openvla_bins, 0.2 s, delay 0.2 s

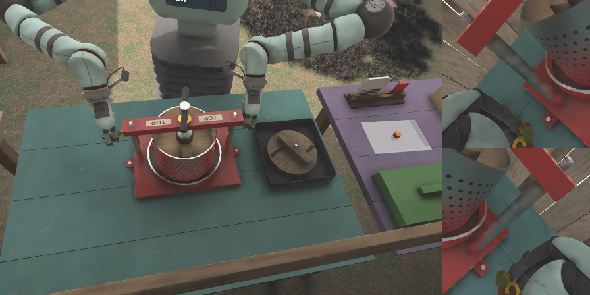R -297 -32 794, -9 52 85, 26 83 -48, 12, tips 13 27 104, 18 50 105, 4 52 105. L 74 -75 864, -10 52 85, -11 -85 51, 11, tips 14 -26 104, 17 -47 105, 3 -51 106. Base. Camera 775, 10 -52 -85

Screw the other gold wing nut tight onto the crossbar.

132 109 96 128 126 124 0 128 128 128 128 128 128 128 128 128 131 109 96 128 131 132 0 128 128 128 128 129 128 128 129 127 128 128 128
